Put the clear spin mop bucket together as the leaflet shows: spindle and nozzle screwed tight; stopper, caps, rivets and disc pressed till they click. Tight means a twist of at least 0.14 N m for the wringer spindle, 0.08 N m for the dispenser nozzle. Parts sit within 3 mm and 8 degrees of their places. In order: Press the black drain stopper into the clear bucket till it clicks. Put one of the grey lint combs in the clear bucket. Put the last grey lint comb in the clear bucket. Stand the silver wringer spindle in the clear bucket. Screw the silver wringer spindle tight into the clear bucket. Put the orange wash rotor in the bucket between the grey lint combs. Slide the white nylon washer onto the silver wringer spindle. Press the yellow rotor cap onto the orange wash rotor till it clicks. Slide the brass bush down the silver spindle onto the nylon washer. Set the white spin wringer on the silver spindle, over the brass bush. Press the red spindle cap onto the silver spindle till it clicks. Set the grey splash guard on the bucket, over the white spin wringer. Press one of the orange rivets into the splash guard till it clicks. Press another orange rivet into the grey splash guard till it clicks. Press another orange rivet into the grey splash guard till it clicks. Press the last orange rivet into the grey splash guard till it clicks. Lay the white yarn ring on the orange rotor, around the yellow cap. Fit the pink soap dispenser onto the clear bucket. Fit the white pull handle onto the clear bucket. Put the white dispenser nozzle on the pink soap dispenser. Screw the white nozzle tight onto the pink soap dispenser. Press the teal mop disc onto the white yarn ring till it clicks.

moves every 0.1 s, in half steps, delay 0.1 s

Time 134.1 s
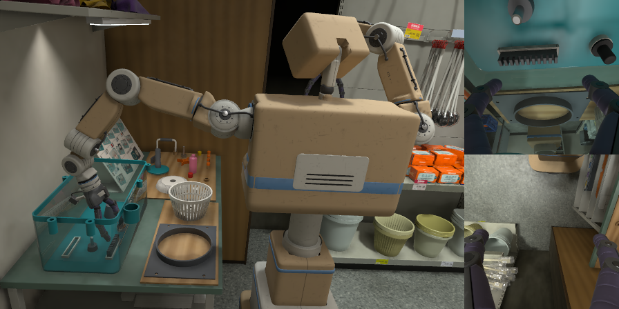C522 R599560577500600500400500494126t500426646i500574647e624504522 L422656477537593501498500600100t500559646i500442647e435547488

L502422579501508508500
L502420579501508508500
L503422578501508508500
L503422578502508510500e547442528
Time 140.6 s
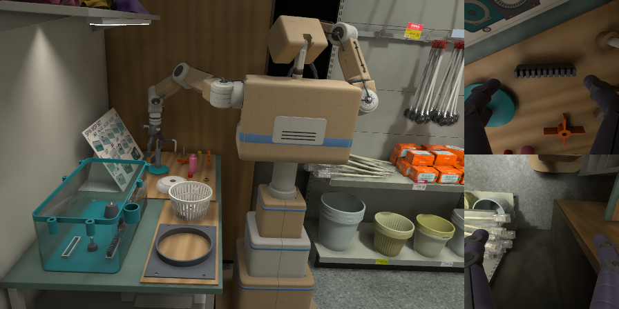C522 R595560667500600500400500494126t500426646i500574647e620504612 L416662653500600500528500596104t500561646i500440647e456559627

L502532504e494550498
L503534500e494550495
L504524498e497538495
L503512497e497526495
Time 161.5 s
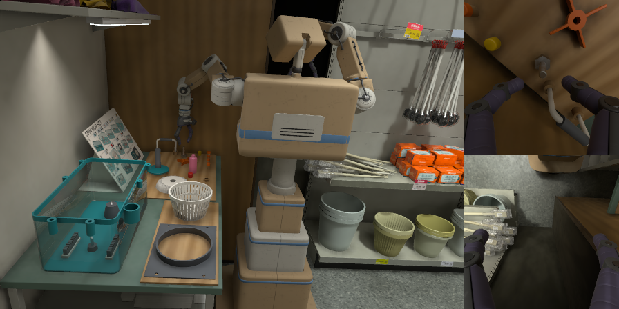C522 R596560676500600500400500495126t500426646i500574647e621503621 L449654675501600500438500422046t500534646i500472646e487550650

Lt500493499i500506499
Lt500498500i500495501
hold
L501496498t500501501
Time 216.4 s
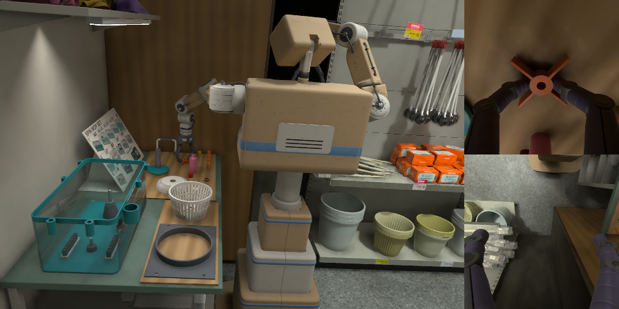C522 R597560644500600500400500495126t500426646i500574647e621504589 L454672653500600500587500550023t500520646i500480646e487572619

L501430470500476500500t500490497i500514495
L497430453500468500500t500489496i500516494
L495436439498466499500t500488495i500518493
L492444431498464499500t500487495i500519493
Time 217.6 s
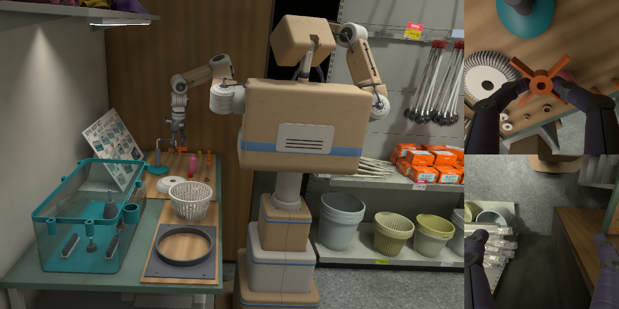C522 R597560644500600500400500495126t500426646i500574647e621504589 L450642616500600501536499593022t500519645i500480646e496545618

L491472426497470500500
L493476440498474499500
L498484465498484499500
Lt500491497i500514495
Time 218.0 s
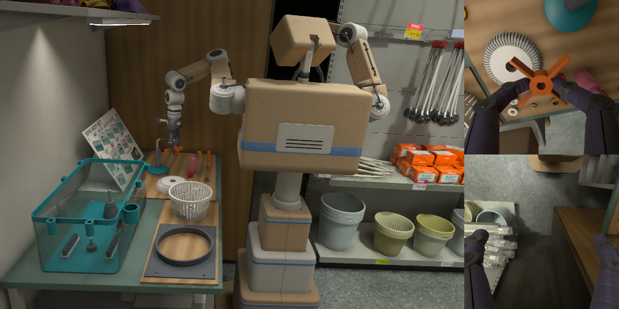C522 R597560644500600500400500495126t500426646i500574647e621504589 L448637601500600501514499599022t500519645i500480646e492540616

Lt500495499i500509498
hold
Lt500494498
Li500509497 B494500500
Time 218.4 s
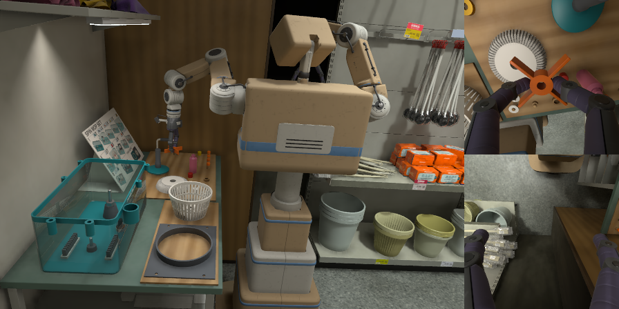C522 R597560644500600500400500495126t500426646i500574647e621504589 L448636600500600500512500599024t500520646i500480647e492539616

B483500500
B471500500
B460500501
B450499501
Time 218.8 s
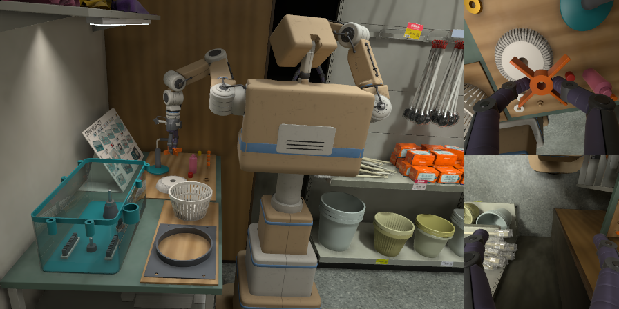C522 R597561638500600499400500495126t500426646i500574647e622503582 L448636594500600500512500599024t500520646i500480647e492539609

B443499501
B436500501
B433500501
B432499500
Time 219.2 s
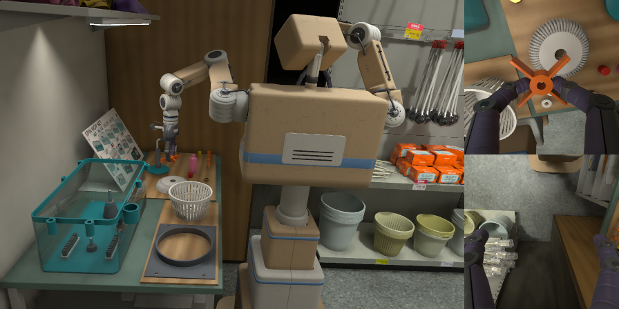C522 R598560618500600500400500495126t500426646i500574647e623504559 L450636573500600500511500599024t500520646i500480647e493539585

B435499500
B438500501
B446500501
B454500501
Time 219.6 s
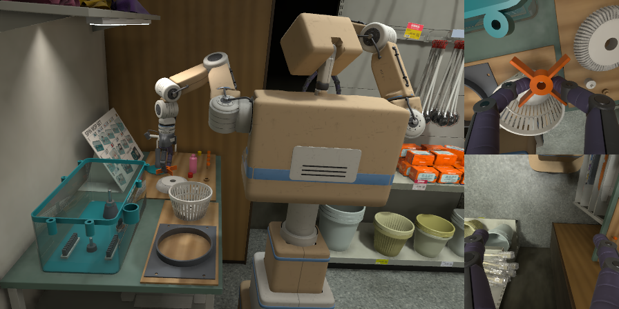C522 R600560587500600500400500495126t500426646i500574647e624504533 L451636542500600500511500599024t500520646i500480647e495540558

B466500500
B478500500
B490499500
hold
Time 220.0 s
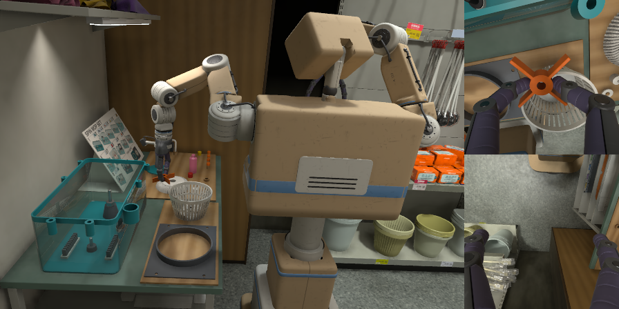C522 R600560571500600500400500494126t500426646i500574647e624504518 L452636526500600500511500599024t500520646i500480647e496540543

hold
L501496496
hold
hold
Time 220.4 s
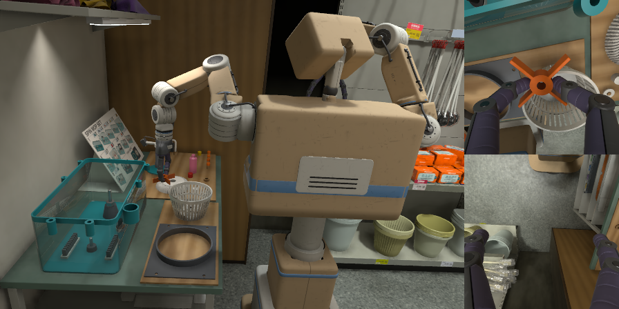C522 R601561572500600499400500495126t500426646i500574647e625504516 L452636526500600500511500599024t500520646i500480647e496540542

hold
hold
hold
hold
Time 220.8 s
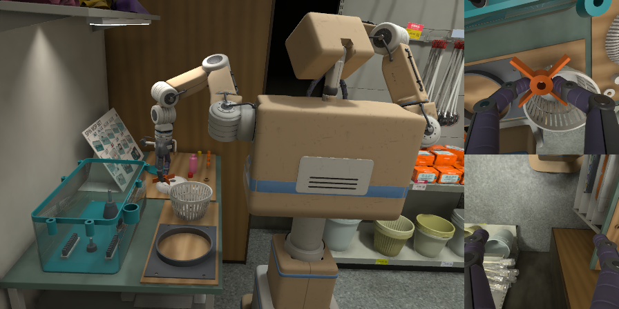C522 R601560571500600500400500495126t500426646i500574647e625504516 L452636526500600500511500599024t500520646i500480647e496539542

hold
L498468493500494500500
L489440488500486500500
L469432475500480500500t500493498i500510497
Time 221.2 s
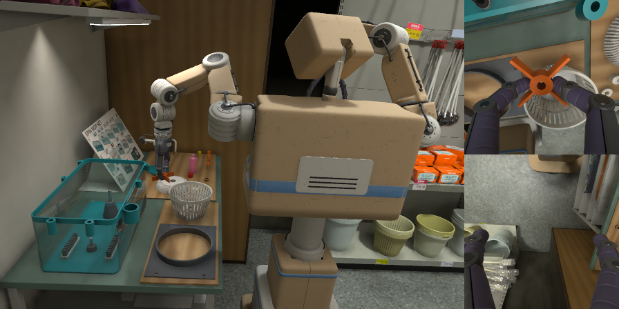C522 R601560571500600500400500494126t500426646i500574647e625504516 L452634526500600500509500600024t500520646i500480647e496538541

L446436461500474500500t500492498i500512496
L428452449500472500500t500490497i500514495
L418470443498472499500t500492498i500512496
L417486440498472499500t500491497i500514495
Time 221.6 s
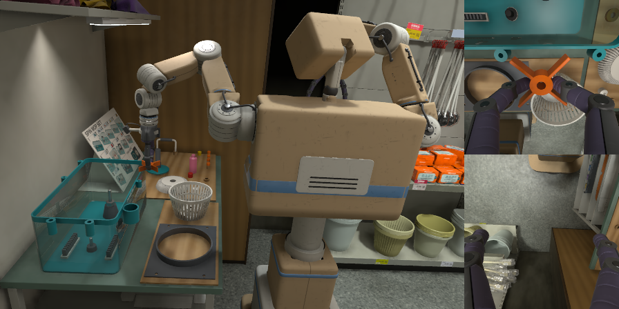C522 R601560571500600500400500494126t500426646i500574647e625504516 L439621517501600500489500599023t500520646i500480647e487529535

L417494440499472502500t500492497i500512496
L420504434499472502500t500493498i500510497
L424514432500472503500
L430528427500472503500t500492497i500512496e419518444
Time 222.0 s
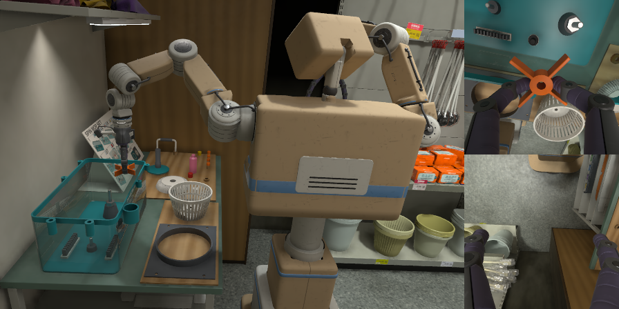C522 R601560571500600500400500494126t500426646i500574647e625504517 L421621504502600500469501595023t500520646i500480647e469529526

L439540426500472503500t500491497i500514495
L452552427499472502500t500489496i500516494
L466562428499472502500t500488495i500518493
L481570432500474503500t500487495i500520492
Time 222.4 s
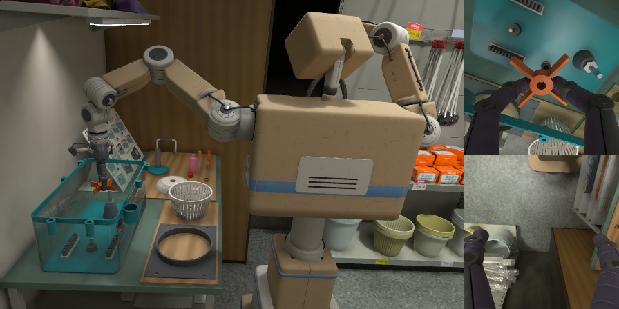C522 R601560571500600500400500494126t500426646i500574647e625504517 L409631488502600499450501587023t500520646i500480647e452535514

L489576431500472503500
L492576434500472503500
L494574438500474500500
L497564453500480500500
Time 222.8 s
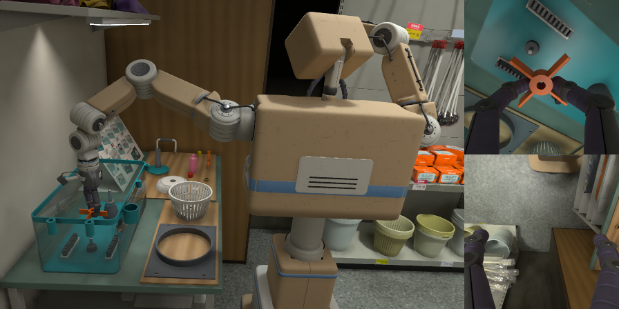C522 R601560571500600500400500494126t500426646i500574647e626504517 L406648474502600500434501575022t500519646i500480646e442545503

L498554467499486502500
L500530484
L501508493
Lt500489496i500517494
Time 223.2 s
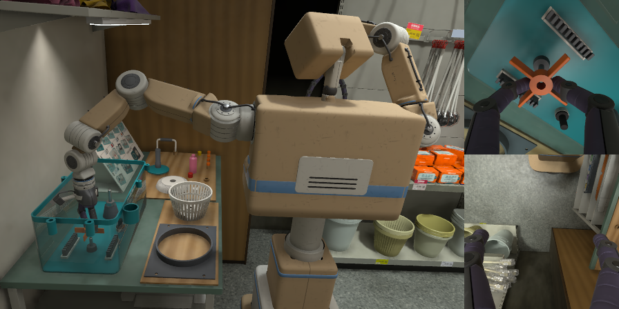C522 R601560571500600500400500494126t500426646i500574647e625504517 L405658469502600500428501569022t500519646i500480646e437552496

Lt500494498i500511497
Lt500495498i500509497
L503496500502500501500
L503498500
L504504498
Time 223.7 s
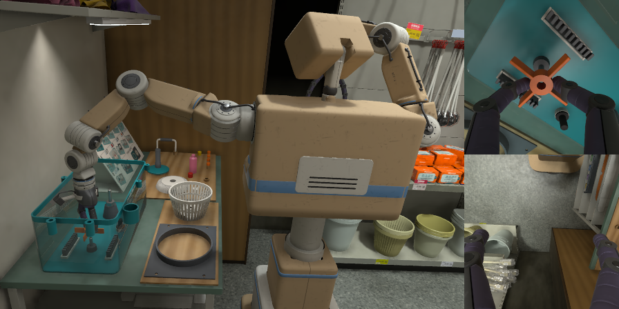C522 R601560571500600500400500494126t500426646i500574647e625504517 L405658469501600500428501569024t500520646i500480647e437552496

L504508498
L504508498
L504508498
L503508500
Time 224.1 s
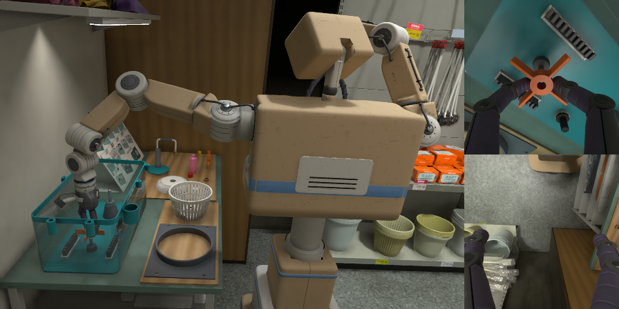C522 R601560571500600500400500494126t500426646i500574647e625504517 L406660469501600500428501569024t500520646i500480647e437553496

L501508498
L501508498
L503508497
L504508498
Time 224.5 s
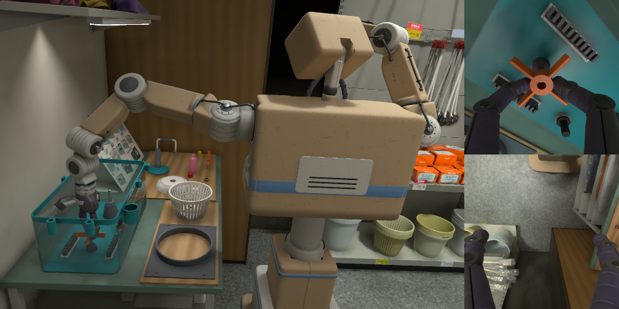C522 R601560571500600500400500494126t500426646i500574647e625504517 L406662469501600500428501569024t500520646i500480647e437554495

L503508500
L501508498
L501508498
L503508500
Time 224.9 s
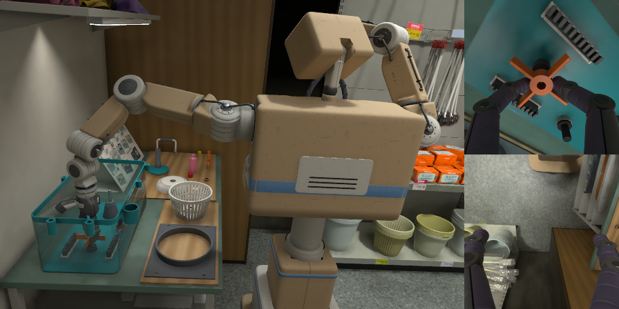C522 R601560571500600500400500494126t500426646i500574647e625504517 L406665469501600500428501569024t500520646i500480647e436556494

L503508500
L501508498
L501508498
L503508500
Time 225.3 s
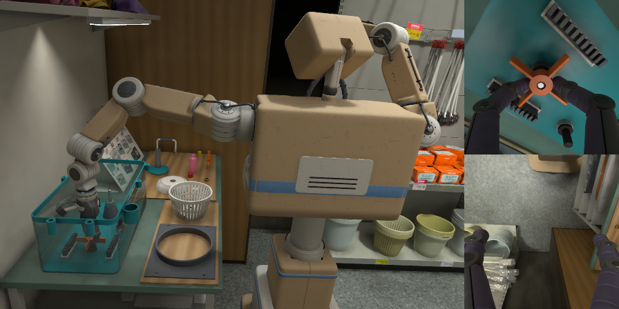C522 R601560571500600500400500494126t500426646i500574647e625504517 L406667469501600500428501569024t500520646i500480647e436557493

L503508500
L501506498
L501504498
hold
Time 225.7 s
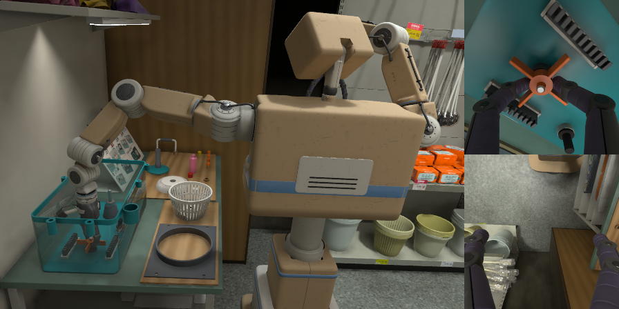C522 R601560571500600500400500494126t500426646i500574647e625504517 L406669469501600500428501569024t500520646i500480647e435558492

Lt500494498i500510497
hold
Lt500495499i500508498
Lt500498499i500503499
Lt500501500i500499500
Lt500503500i500497500
Lt500505500i500496500
Lt500510500i500490500
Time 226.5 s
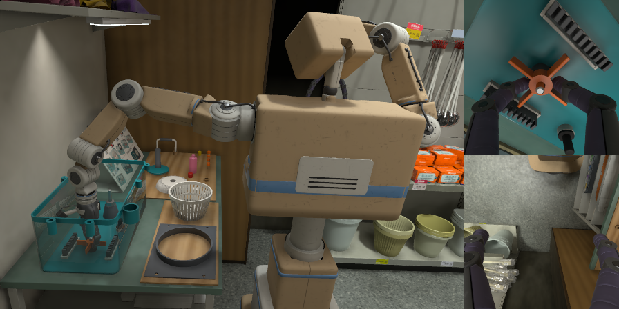C522 R601560571500600500400500494126t500426646i500574647e625504517 L406670469501600500428501569026t500521646i500478647e435558492

Li500492500
hold
hold
hold
